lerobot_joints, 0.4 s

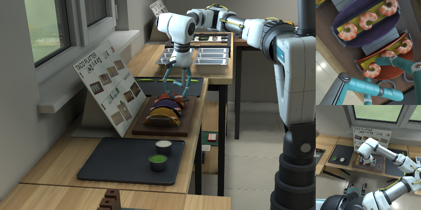R joints 104 65 -89 126 -91 101 -53, 402 -263 67, 7 -16 -98, 38 -91 17, 54, tips 0 53 154, 19 10 200, -23 11 200. Torso joints 278. Camera 385 1229 614, 6 -93 -36, -100 -5 -4
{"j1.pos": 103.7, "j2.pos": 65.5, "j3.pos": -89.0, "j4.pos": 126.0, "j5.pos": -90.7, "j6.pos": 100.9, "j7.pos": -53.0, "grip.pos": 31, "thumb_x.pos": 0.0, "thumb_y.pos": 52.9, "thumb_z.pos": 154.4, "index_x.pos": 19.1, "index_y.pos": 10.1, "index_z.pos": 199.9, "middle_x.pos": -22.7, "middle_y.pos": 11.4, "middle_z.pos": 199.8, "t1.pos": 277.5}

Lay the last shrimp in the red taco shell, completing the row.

{"j1.pos": 101.7, "j2.pos": 65.7, "j3.pos": -89.8, "j4.pos": 126.7, "j5.pos": -92.9, "j6.pos": 99.2, "j7.pos": -52.6, "grip.pos": 22, "thumb_x.pos": 0.0, "thumb_y.pos": 53.0, "thumb_z.pos": 154.2, "index_x.pos": 14.7, "index_y.pos": 9.4, "index_z.pos": 199.0, "middle_x.pos": -19.5, "middle_y.pos": 11.1, "middle_z.pos": 199.7, "t1.pos": 277.5}
